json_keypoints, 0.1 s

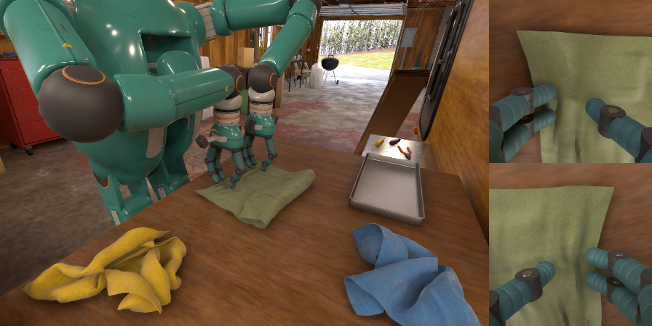R 314 -36 829, -1 0 -100, -99 14 1, 26, tips 0 -22 146, 12 21 147, -12 21 146. L 332 96 827, 0 -1 -100, 99 -15 0, 26, tips 0 22 146, 12 -21 147, -12 -21 147. Base. Camera 655 -511 1138, -47 78 -41, 85 53 3
{"right": {"points": [315.2, -36.0, 949.0, 336.9, -39.6, 828.8, 291.2, -33.0, 829.2], "thumb": [0.0, -22.4, 145.7], "index": [11.5, 21.0, 146.9], "middle": [-11.5, 20.5, 146.4]}, "left": {"points": [331.8, 96.7, 947.4, 354.2, 92.4, 827.4, 309.0, 99.3, 827.4], "thumb": [0.0, 22.1, 145.9], "index": [11.5, -20.6, 146.8], "middle": [-11.5, -20.8, 146.5]}, "base": [0.0, 0.0, 0.000]}

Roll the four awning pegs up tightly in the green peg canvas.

{"right": {"points": [316.3, -36.0, 943.0, 337.9, -39.7, 822.8, 292.1, -33.0, 823.2], "thumb": [0.0, -22.5, 145.6], "index": [11.5, 21.1, 146.9], "middle": [-11.5, 20.7, 146.3]}, "left": {"points": [330.8, 96.8, 941.4, 353.3, 92.4, 821.4, 308.0, 99.3, 821.4], "thumb": [0.0, 22.2, 145.9], "index": [11.5, -20.8, 146.8], "middle": [-11.5, -20.9, 146.5]}}
